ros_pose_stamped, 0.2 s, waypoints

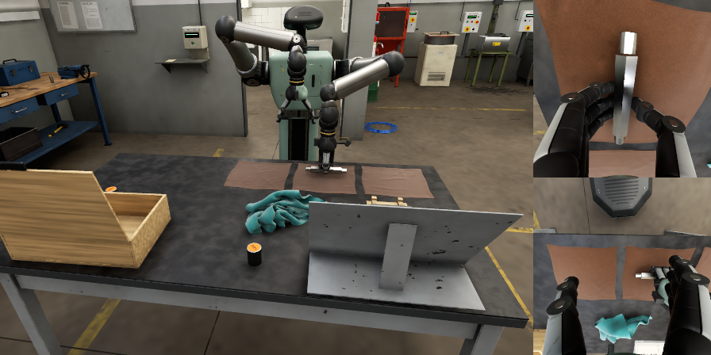R 411 -23 214, 0 0 -100, 0 100 0, 126, tips 0 -75 145, 23 74 147, 0 74 147, -23 74 147. L 522 102 31, 6 -1 -100, 99 -11 6, 18, tips 0 19 144, 23 -17 147, 0 -16 146, -23 -16 146. Base. Camera 1820 -47 666, -88 -7 -46, -6 100 -3
right_pose: {position: {x: 0.4107, y: -0.0227, z: 0.2139}, orientation: {x: 0.000, y: -1.000, z: 0.000, w: 0.001}}
right_gripper: {position: 0.1261}
right_thumb: {thumb_x: 0.0000, thumb_y: -0.0753, thumb_z: 0.1451}
right_index: {index_x: 0.0230, index_y: 0.0736, index_z: 0.1467}
right_middle: {middle_x: 0.0000, middle_y: 0.0736, middle_z: 0.1467}
right_ring: {ring_x: -0.0230, ring_y: 0.0736, ring_z: 0.1467}
left_pose: {position: {x: 0.5224, y: 0.1018, z: 0.0309}, orientation: {x: 0.746, y: 0.665, z: 0.018, w: 0.024}}
left_gripper: {position: 0.0181}
left_thumb: {thumb_x: 0.0000, thumb_y: 0.0193, thumb_z: 0.1441}
left_index: {index_x: 0.0230, index_y: -0.0166, index_z: 0.1466}
left_middle: {middle_x: 0.0000, middle_y: -0.0165, middle_z: 0.1464}
left_ring: {ring_x: -0.0230, ring_y: -0.0163, ring_z: 0.1463}
base: {forward: 0.0000, left: 0.0000, turn_left: 0.000}

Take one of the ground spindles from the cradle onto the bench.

right_pose: {position: {x: 0.4104, y: -0.0229, z: 0.2141}, orientation: {x: 0.000, y: -1.000, z: 0.000, w: 0.001}}
left_pose: {position: {x: 0.5229, y: 0.1013, z: 0.0290}, orientation: {x: 0.747, y: 0.665, z: 0.019, w: 0.024}}
left_gripper: {position: 0.0032}
left_thumb: {thumb_x: 0.0000, thumb_y: -0.0078, thumb_z: 0.1310}
left_index: {index_x: 0.0230, index_y: -0.0005, index_z: 0.1404}
left_middle: {middle_x: 0.0000, middle_y: -0.0005, middle_z: 0.1404}
left_ring: {ring_x: -0.0230, ring_y: -0.0018, ring_z: 0.1404}
